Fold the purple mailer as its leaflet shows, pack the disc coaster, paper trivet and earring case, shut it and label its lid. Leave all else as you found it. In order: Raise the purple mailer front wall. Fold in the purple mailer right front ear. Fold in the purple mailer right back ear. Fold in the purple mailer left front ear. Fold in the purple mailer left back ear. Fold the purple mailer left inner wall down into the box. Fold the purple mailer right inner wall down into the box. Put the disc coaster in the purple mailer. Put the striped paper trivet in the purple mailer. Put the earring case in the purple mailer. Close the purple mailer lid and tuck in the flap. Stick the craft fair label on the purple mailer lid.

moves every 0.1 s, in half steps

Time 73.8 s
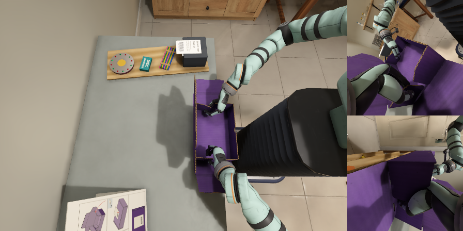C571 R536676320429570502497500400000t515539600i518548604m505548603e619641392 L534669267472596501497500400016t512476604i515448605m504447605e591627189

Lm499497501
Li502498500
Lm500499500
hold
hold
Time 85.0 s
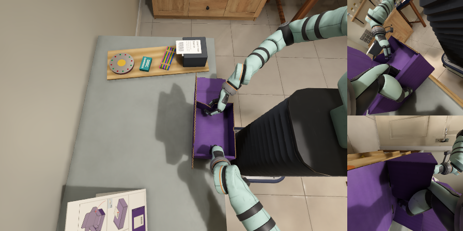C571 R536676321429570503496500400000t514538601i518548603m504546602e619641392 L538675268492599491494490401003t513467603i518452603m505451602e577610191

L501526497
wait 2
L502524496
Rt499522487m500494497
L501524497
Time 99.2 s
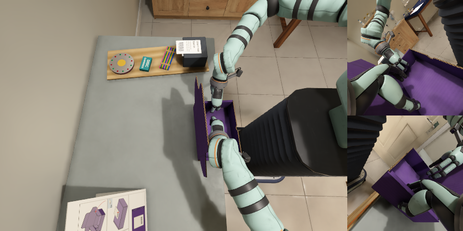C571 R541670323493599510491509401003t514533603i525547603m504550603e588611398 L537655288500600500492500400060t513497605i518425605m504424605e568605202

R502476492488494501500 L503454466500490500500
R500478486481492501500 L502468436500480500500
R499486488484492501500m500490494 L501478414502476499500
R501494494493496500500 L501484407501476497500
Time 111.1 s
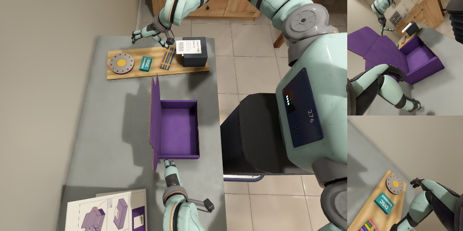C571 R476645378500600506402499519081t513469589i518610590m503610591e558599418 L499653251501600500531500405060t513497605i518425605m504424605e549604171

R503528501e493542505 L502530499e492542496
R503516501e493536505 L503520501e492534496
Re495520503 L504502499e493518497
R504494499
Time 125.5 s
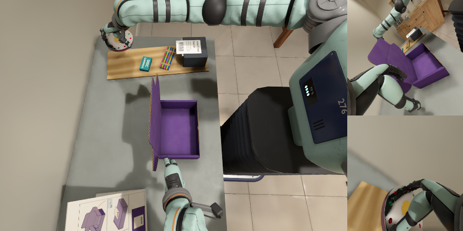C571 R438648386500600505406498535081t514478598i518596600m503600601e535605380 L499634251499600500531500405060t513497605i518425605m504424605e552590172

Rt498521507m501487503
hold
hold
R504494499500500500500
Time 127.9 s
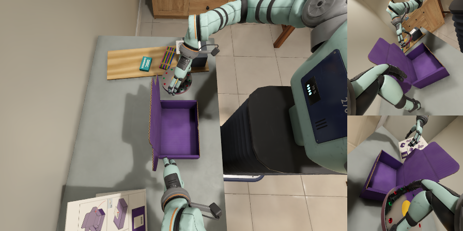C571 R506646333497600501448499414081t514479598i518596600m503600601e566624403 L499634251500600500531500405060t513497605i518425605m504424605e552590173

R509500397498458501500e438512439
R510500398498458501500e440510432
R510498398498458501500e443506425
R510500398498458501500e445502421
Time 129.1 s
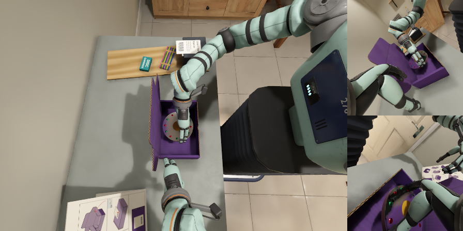C571 R508662296497600498498498400081t513479598i518597600m503600600e553634375 L499634250500600500531500405060t513497605i518425605m504424605e552590173

R503560501
R503552501e523524484
R502542503
R504530502
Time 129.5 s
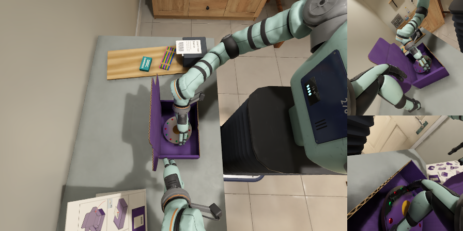C571 R508676296497600498498498400081t513479598i518597600m503600600e557639373 L499634250500600500531500405060t513497605i518425605m504424605e552590173

R501518502
R501506502
Rt500523507m499485503
hold
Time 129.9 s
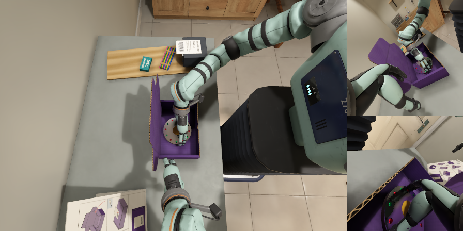C571 R508679296497600498498498400081t513479598i518597600m503601600e558640372 L499634250500600500531500405060t513497605i518425605m504424605e552590173

hold
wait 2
R501496502
R499496503
hold
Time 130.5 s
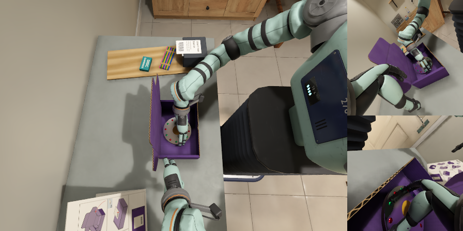C571 R508679296497600498498498400081t513479598i518597600m503601600e558640372 L499634250500600500531500405060t513497605i518425605m504424605e552590173

hold
Rt500519507i500493503m501487503
Rt499508503i500497501m500495501
Rt500500499i500500499m500501500
Rt500499499i500501499m500501499
Rt498498498i500501499m500501499
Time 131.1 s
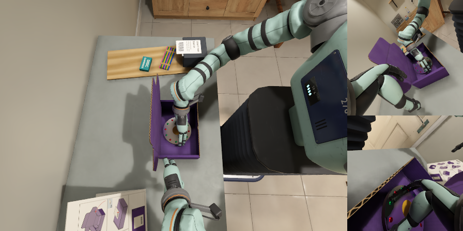C571 R508679296497600498498498400081t514478597i518599599m503603599e558640372 L499634250500600500531500405060t513497605i518425605m504424605e552590173

Rt499497498i500502499m500501498
Rt500495496i500505497m500504496
Rt501494496i500509493m500506494
Rt500496497
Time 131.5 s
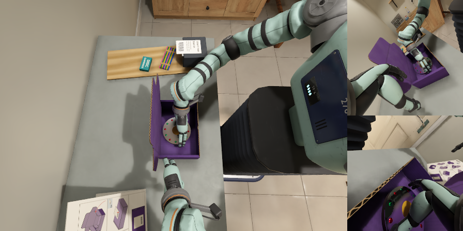C571 R508679296497600498498498400081t513472593i518605594m503607594e558640372 L499634250500600500531500405060t513497605i518425605m504424605e552590173

Ri500504497m501502498
hold
hold
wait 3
R503482501
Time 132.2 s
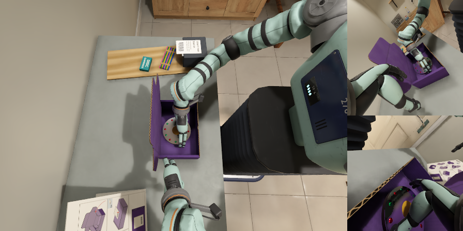C571 R508678296497600498498498400081t513471592i518607593m504608593e558640372 L499634250500600500531500405060t513497605i518425605m504424605e552590173

R503462501
R502444503
R501432502
R501424502
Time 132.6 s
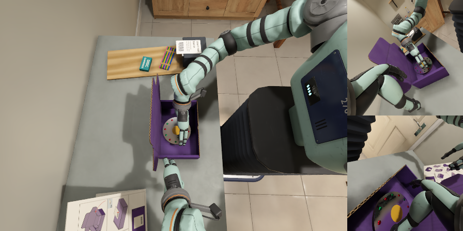C571 R508668297496600499498498400081t513471592i518607593m504608593e554636375 L499634250500600500531500405060t513497605i518425605m504424605e552590173

R501418502e470470509
R501416502e469466507
R503418501e466462507
R503444501
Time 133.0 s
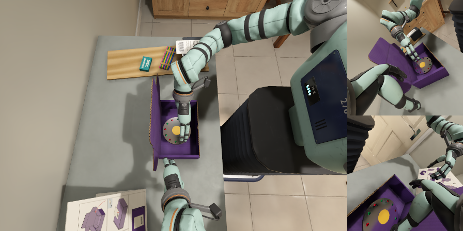C571 R508648297496600499498498400081t513471592i518607593m504608593e547628377 L499634250500600500531500405060t513497605i518425605m504424605e552590173

hold
hold
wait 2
Rt500501501i499498501m500499500
Rt500506505i499493506m500495504
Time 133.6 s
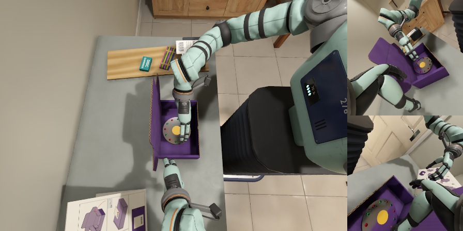C571 R508647297497600498498498400081t513472592i518606593m504608593e546627378 L499634250500600500531500405060t513497605i518425605m504424605e552590173

Rt502511508i500487509m500489507
Rt501515510i500485510m500486510
Rt502513507i500488506m500487508
Ri500493503m500491505
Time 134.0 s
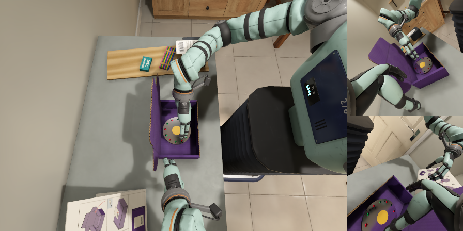C571 R508647297497600498498498400081t515487602i518591603m504593604e546627378 L499634250500600500531500405060t513497605i518425605m504424605e552590173

Rt498504501
hold
hold
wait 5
R496494544500518500500t500509501i500490501m500495500
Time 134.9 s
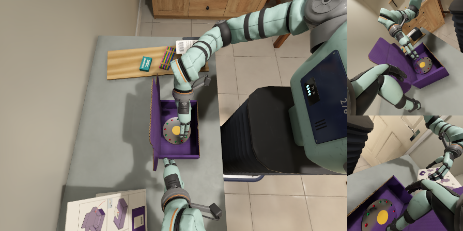C571 R508647297497600498498498400081t512490603i518589604m504590605e546627378 L499634250500600500531500405060t513497605i518425605m504424605e552590173

R493492588499536498500
R493494602499542498500t500507501i500493501m500495500e551500574
R495494601501544497500m500495500e553498566
R494494599501544497500t500502500i500499500m500499500e552492564
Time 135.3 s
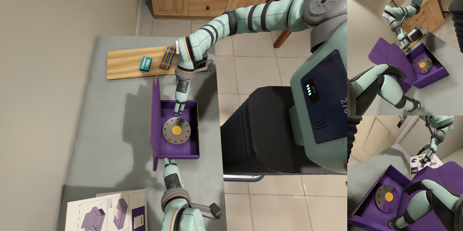C571 R507647314497600499472498404072t513498604i518580605m504584605e557626393 L499634251500600500531500405060t513497605i518425605m504424605e552590173

R492494598501542497500t500501500m500496500e552488561
R491494599502542499500e553486556 L502498499
R492494598502544499500i500501500e551484549
R491494596501544497500e550484543
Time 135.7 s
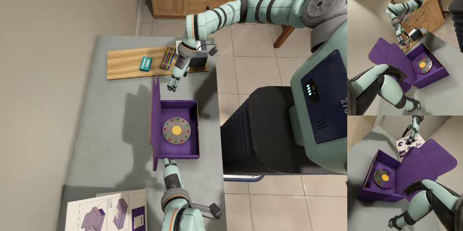C571 R505646337499600499442499419068t513499604i518579605m504580605e569623406 L499634250500600500531500405060t513497605i518425605m504424605e552590173

R491494592502542499500e544482535
R489496586504542499500e535484529
R485498576504546499500e524486520
R479498568510548500500e511488512
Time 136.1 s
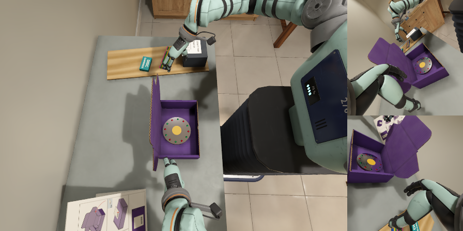C571 R502645357500600501418500443068t513499604i518580605m504580605e578620413 L499634251500600500531500405060t513497605i518425605m504424605e552590173

R476498560516550501500e499490506
R476500553517550503500e489496498
R475500549517550503500e481500494
R473500545517550503500e475502488
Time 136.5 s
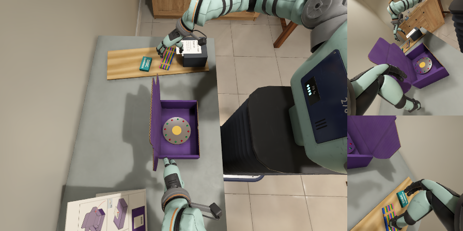C571 R496646372502599512402504483068t513499604i518580605m504580605e577618413 L499634251500600500531500405060t513497605i518425605m504424605e552590173

R473500545517550503500
R473500545517550503500
R474504543514548503500
R480524534511538502500
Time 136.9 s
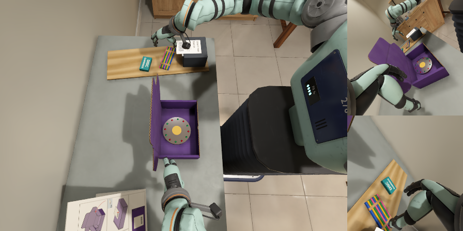C571 R490647383507598521402502521068t513499604i518580605m504580605e571619410 L499634251500600500531500405060t513497605i518425605m504424605e552590173

R486540522511526502500
R494528509506514501500
R501508502503504501500
R502500499
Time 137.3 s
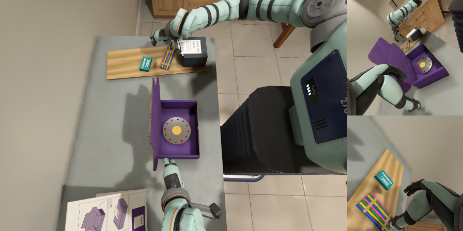C571 R488653386509597524406500534068t513499604i518580605m504580605e569622407 L499634251500600500531500405060t513497605i518425605m504424605e552590173

hold
R502500496500498500500t500501500i500499500m500499500
R506516488500496500500
R511534480500494500500
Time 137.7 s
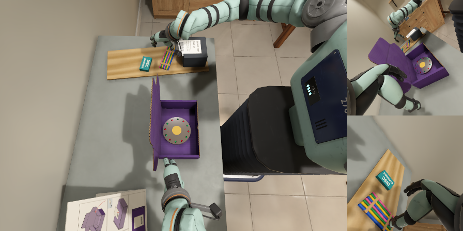C571 R488654385509597525406500533067t513500604i518580605m504579605e569622407 L499634250500600500531500405060t513497605i518425605m504424605e552590173

R509542484
R506544491
R507544495
R504544499
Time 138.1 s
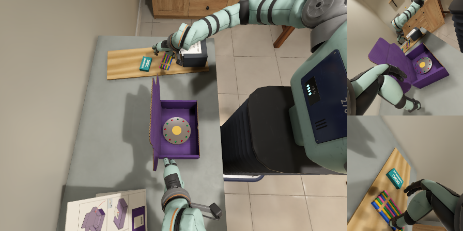C571 R490664383508596525405500531066t513500604i518579605m504579605e572626405 L499634250500600500531500405060t513497605i518425605m504424605e552590173

R504542499
R506540501
R503530501
R503520501
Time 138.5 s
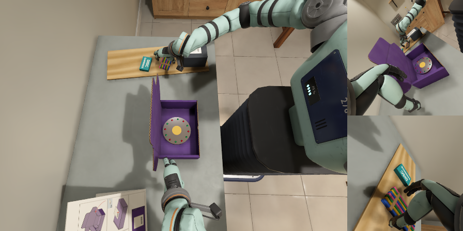C571 R490674383508597525405500531066t513500604i518579605m504579605e573629403 L499634251500600500531500405060t513497605i518425605m504424605e552590173

R503510501
hold
hold
Rt500504500i500496500m500497500
Rt500510500i500490500m500491500
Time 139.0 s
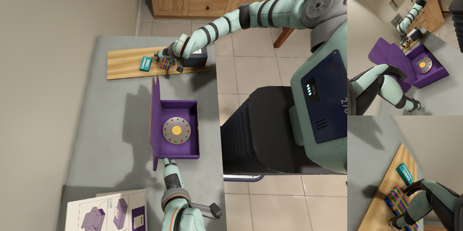C571 R490676383508597525405500531066t513500604i518579605m504579605e573629403 L499634250500600500531500405060t513497605i518425605m504424605e552590173

Rt500513500i500487500m500488500
Rt500513500i500487500m500488500
Rt500502500i500496500m500495500
Rt500507500i500496500m499500500
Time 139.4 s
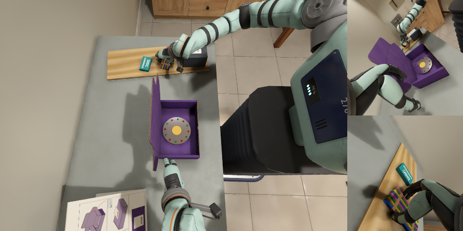C571 R490676383508597525405500531045t513510604i518567605m504567605e573629403 L499634250500600500531500405060t513497605i518425605m504424605e552590173

Rt501516498i500492499m500499499
Rt502522496i500488498m500496499
Rt502520496
Rt502521496i499484498m500492499
Ri499484497
Rm500493499
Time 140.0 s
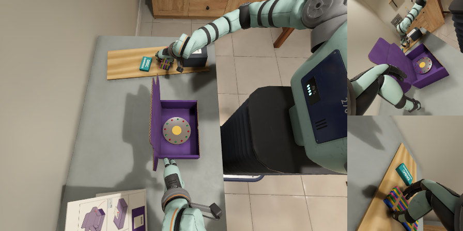C571 R490676383508596525405500531041t512513604i518567605m503566605e573629403 L499634250500600500531500405060t513497605i518425605m504424605e552590173

Rm500495499
hold
Rt503518496i499485497m500494499
hold
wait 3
